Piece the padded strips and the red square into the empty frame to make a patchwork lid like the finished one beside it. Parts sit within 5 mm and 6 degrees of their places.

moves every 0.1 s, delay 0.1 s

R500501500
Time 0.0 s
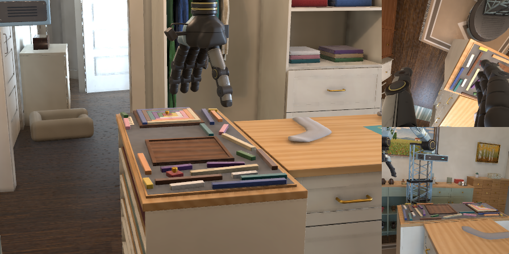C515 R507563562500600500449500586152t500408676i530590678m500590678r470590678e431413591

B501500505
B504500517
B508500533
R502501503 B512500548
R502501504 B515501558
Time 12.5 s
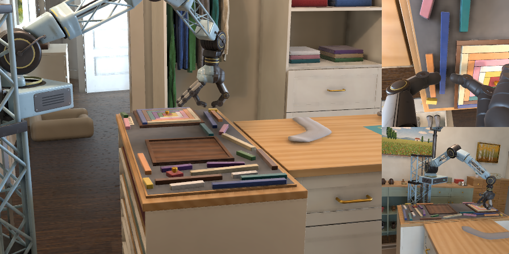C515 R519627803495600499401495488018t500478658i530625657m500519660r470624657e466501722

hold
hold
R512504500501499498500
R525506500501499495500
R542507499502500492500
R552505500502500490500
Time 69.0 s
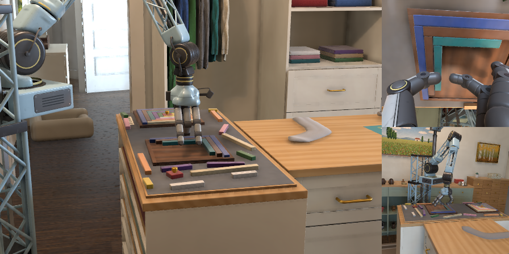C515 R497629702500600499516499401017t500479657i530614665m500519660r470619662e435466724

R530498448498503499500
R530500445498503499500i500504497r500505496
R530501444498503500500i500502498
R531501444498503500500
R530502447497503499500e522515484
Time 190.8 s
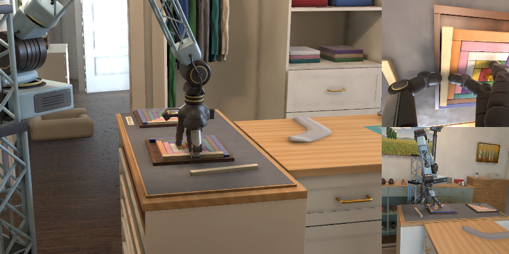C515 R502637667498599510483490598012t500480658i530605671m500516660r470606671e448470638

hold
hold
hold
Rt500502499m500498499
R499499501t500501500m500499500
R499493501t500499500m500501500
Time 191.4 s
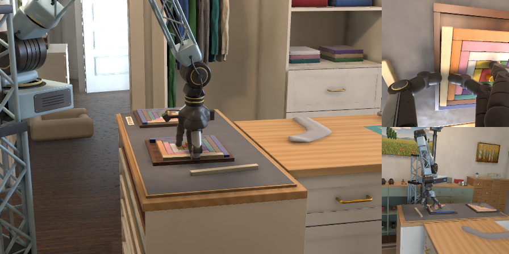C515 R502637667498599511483489598012t500480658i530605671m500516660r470606671e449471637

R501486499
R506482489500499500500t500498500m500502500
R512482478502498500500t500497500i500509495m500505500r500508495
R520487463503496501500i500514491r500513491
R526491452504494501500i500515490r500515489
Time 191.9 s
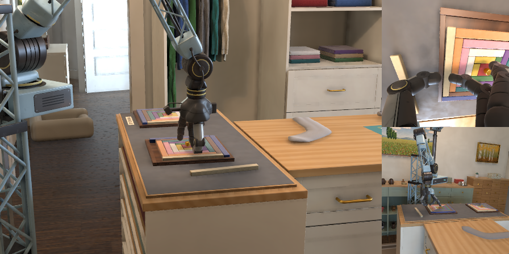C515 R505629661498599512481488597017t500478658i530609669m500519660r470609669e443469630

R527496450504494501500i500511491r500511491
R524498456503496500500i500507494r500507494e494518464
R517500470502497500500r500504496
R510501482
R504502492500499500500r500502499
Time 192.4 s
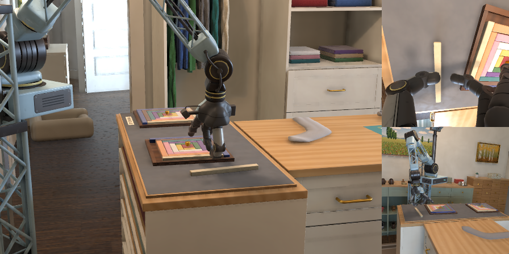C515 R516627640495598517473482595021t500477658i530623658m500521660r470623658e441477613

Ri500501499
hold
hold
hold
R508510502
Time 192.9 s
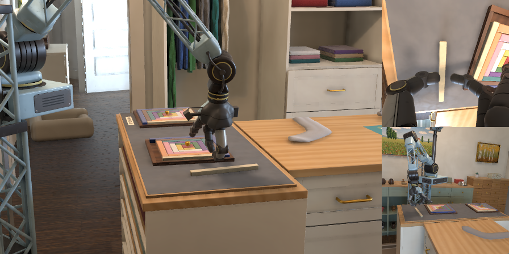C515 R517627639495598517473483595021t500477658i530624657m500521660r470625657e441478613

R515521504
R518528505
R515527504
R508520503
R503514501
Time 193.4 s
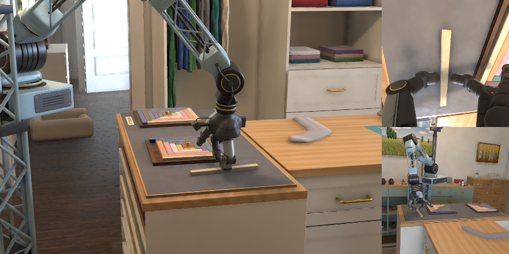C515 R524638640495598517473482595021t500477658i530625657m500521660r470624657e450488613

R500507500
hold
hold
R500501501500499500500
hold
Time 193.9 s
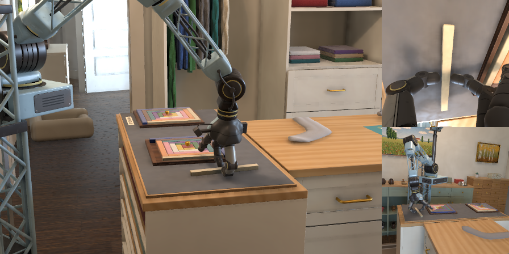C515 R524640640495599517473483595021t500477658i530625657m500521660r470624657e451488613

hold
Rt500502499m500499500
Rt500505499m500495500
hold
Rt500504500m500495500
Rt500503500m500499500
Rt500500499i500499501m500498499r500499500
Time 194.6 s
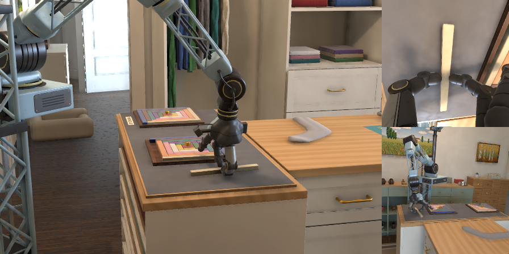C515 R524640641495598517472483594013t500481658i530625657m500517660r470624657e451488613

R499500500i500494505m500496498r500496503
R499497500i500493506r500494505
R500493500t500502499i500492506m500496498r500495504
R500487500i500492506m500497499
R499483501500501500500i500492506r500499500
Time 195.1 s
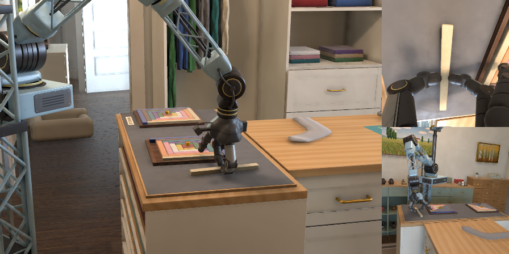C515 R524638641495598517472483594013t500480657i530618662m500516660r470615665e450487613

R493480505500506500500i500493505
R486481510500512500500i500493505
R477484518499520500500i500494504r500504497
R468489525499526500500
R461494532499532500500
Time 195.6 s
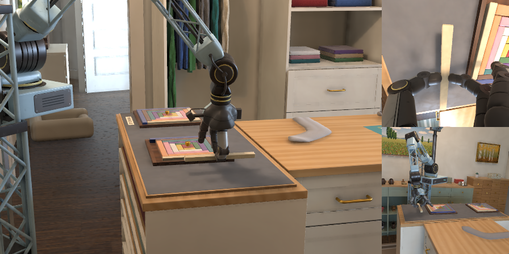C515 R517628646499599517493483598012t500480658i530607670m500516660r470609670e442473622

R457497535499537501500
R456499535499537501500
R458500533499535501500
R463501529499531501500
R467501526500528501500
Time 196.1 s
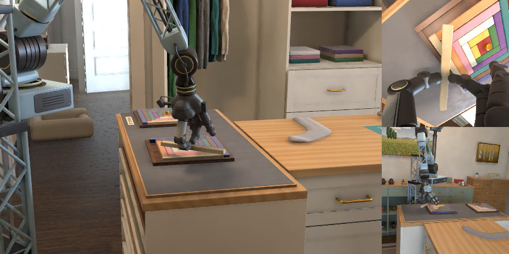C515 R495627663508599512553485583012t500480658i530606671m500516660r470610669e436457646

R470501525500525501500
R471500524499524501500
R471501524499524501500e488486537
R472501524499524501500e487488534
R472501521499523501500e487489534
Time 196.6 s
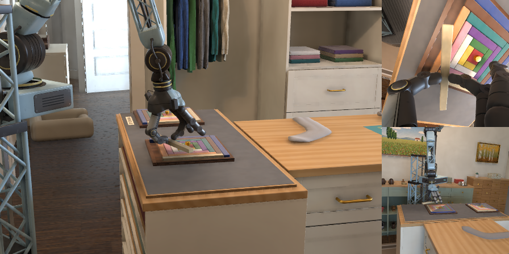C515 R481627675512599508583486554012t500480658i530606671m500516660r470610669e433452662

R474501522500522501500
R477501520500520501500
R484501513500514501500
R490501508499508501500
R496501503500504501500
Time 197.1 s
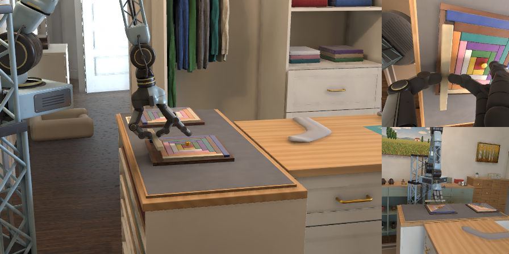C515 R469627685513599502597487519012t500480658i530606671m500516660r470610669e428449680

R499501501
R500501500500500500500
hold
hold
hold
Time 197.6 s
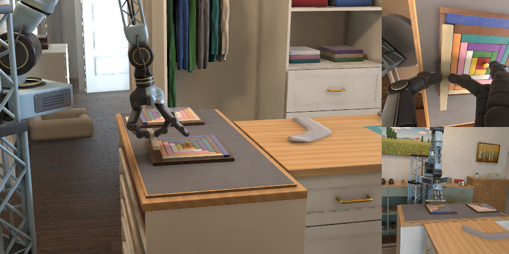C515 R468627686513599502598487517012t500480658i530606671m500516660r470610669e428449680

R502508500
R503515502
R504519503
R503517502
R501514502
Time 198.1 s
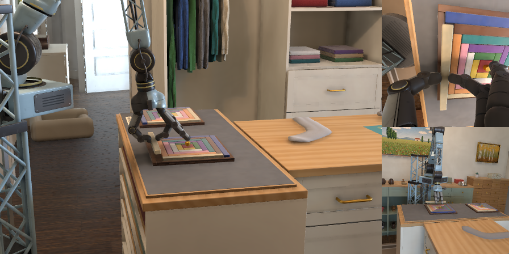C515 R469632687512599502598488517012t500480658i530606671m500516660r470610669e435453682

R501511502
R503507504
R504504506
R504505505
R502507502
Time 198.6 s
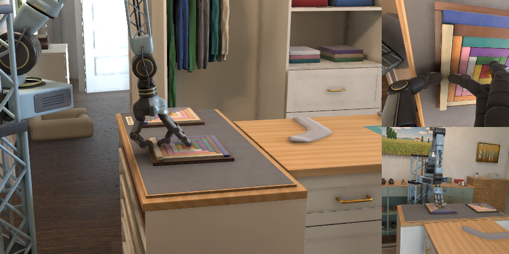C515 R471636689512599502598488517012t500480658i530606671m500516660r470610669e439456684

hold
R501503501m500497499
R501502501500500499500
hold
hold
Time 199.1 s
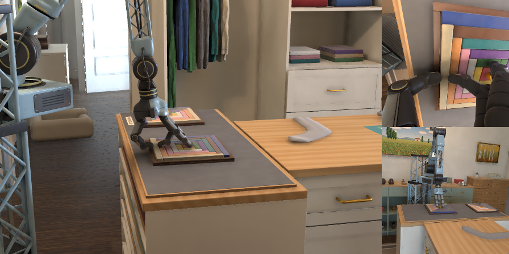C515 R471637689513599502598487517012t500480658i530606671m500515660r470610669e440457684

Rm500498499r500503498
R501500500t500501500m500499500r500501499
R501495500t500499500m500501500r500501500
R501488500
R503478501t500499500m500502500r500499501
R506469503500500501500t500497500i500504497m500504500r500502498
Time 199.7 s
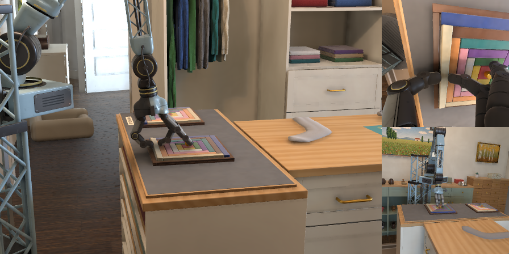C515 R471634689513599502598487517014t500479658i530606671m500516660r470611668e435453684

R516460507500500503500t500494500i500511492m500507500r500508494e460475492
R526455512499500504500t500491500i500515490m500510500e462478493
R534456515499500505500t500489500i500513491m500512500r500511491e471484497
R537459516499500506500t500489501i500509493m500512500
R537465517499500506500
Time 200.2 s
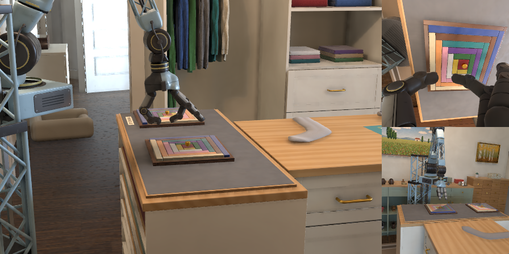C515 R483612694507600501598492517034t500470658i530621660m500527660r470620662e420444682

R534472515499500505500i500502498r500505496
R525482512500500504500t500498500i500504496
R516490508500500503500
R508496503
hold
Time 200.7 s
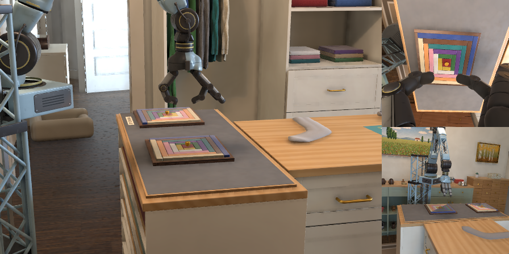C515 R495600700500600500598500517047t500464658i530621660m500534660r470624658e422445683

hold
hold
hold
hold
hold
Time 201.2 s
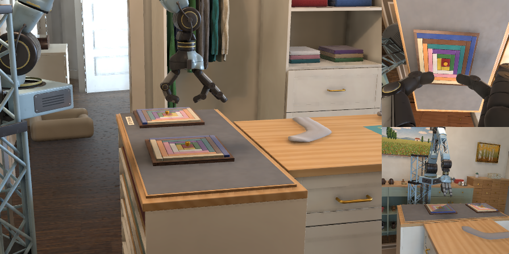C515 R496600700500600500598500517047t500464658i530621660m500534660r470625657e422446683

hold
hold
hold
hold
hold
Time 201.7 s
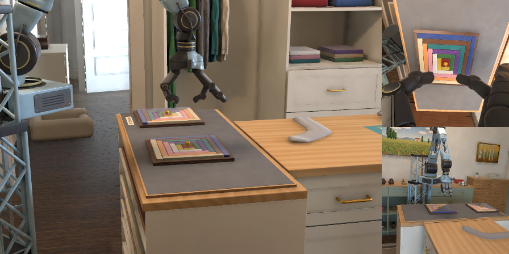C515 R496600700500600500598500517047t500464658i530621660m500534660r470625657e422446683

done
